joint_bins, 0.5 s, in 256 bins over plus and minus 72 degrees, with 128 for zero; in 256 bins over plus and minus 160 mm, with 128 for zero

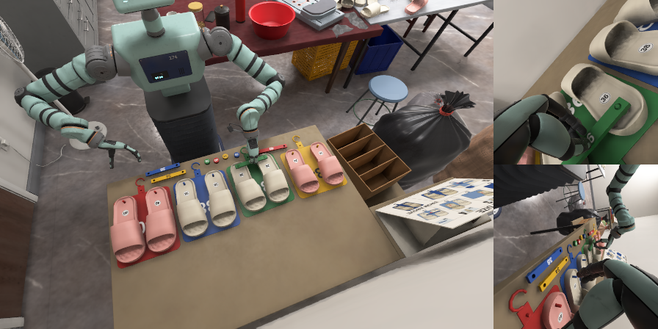R joints 5 78 -1 133 103 -55 -48, 399 -259 926, 54 1 -84, -1 100 0, 81, tips 12 -13 102, 18 92 103, 4 92 104. L joints 35 53 -30 118 61 -95 79, 503 236 853, 0 -1 -100, -100 1 0, 3, tips 13 -30 104, 17 -47 105, 4 -44 105. Torso joints 221. Base. Camera 993 46 1715, -48 16 -86, 32 95 0

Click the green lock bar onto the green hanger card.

130 128 126 127 128 127 128 255 128 128 128 128 128 128 128 128 128 126 126 126 124 122 134 125 0 128 124 127 128 132 128 128 130 128 128 128 128 128
